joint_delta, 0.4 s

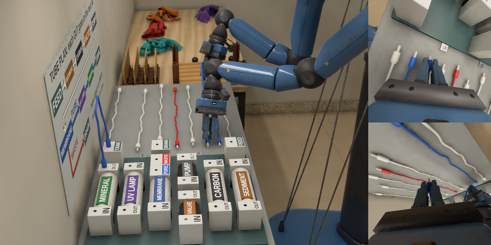R joints 44 -2 124 29 -107 -57, 406 -386 114, 45 21 -87, -42 91 0, 13. L joints -45 33 57 -31 -96 -54, 534 -76 34, 29 43 -85, 95 -18 24, 13. Torso joints 726. Base. Camera 1103 1199 848, -31 -82 -48, -93 37 -3

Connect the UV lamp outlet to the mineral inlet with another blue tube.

R377517494473525586488 L529500598551426459487 B500500500
